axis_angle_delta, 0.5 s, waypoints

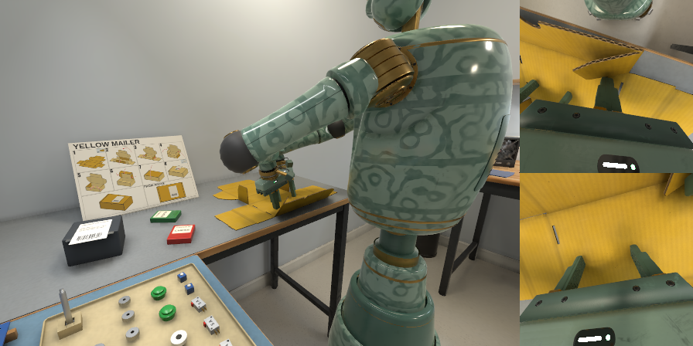R 429 -30 17, -34 6 -94, 18 98 0, 80. L 383 106 32, -5 -24 -97, 19 95 -25, 0. Base. Camera -108 780 374, 62 -74 -25, -77 -64 -1

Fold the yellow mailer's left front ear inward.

right position: -0.1 -0.1 -0.8; rotation: -0.81 0.28 0.52 0.5; gripper: 8.0
left position: 5.6 3.2 1.5; rotation: 0.46 -0.86 0.23 6.4; gripper: 1.2
base: 0.0 0.0 0.0
